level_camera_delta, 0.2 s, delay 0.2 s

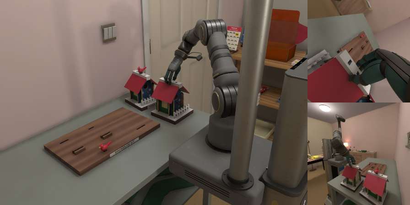R 68 511 1251, -17 98 14, -66 -1 -75, 19, tips 13 26 106, 18 58 107, 3 58 107. Base. Camera 688, -1 45 90, 100 3 0

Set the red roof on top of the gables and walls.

R497511501500500500485t500512497i500494499m500494498 B500500500
